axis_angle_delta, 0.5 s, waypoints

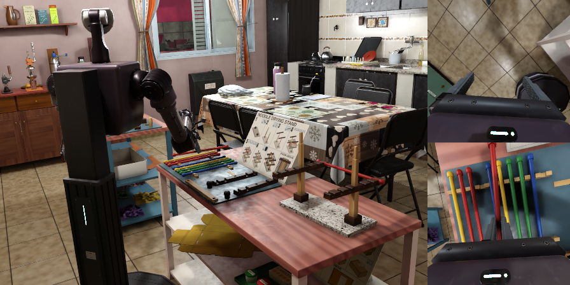R 595 -151 96, 25 -20 -95, -71 -70 -4, 11. L 386 463 65, 13 8 -99, 0 -100 -8, 110. Base. Camera -1305 -993 725, 89 35 -27, 35 -93 -5

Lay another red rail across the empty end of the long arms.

right position: -9.3 -15.8 3.8; rotation: 0.22 -0.23 -0.95 23.1; gripper: 0.0
left position: 0.0 -0.1 0.0; rotation: 1.00 -0.02 0.02 0.1
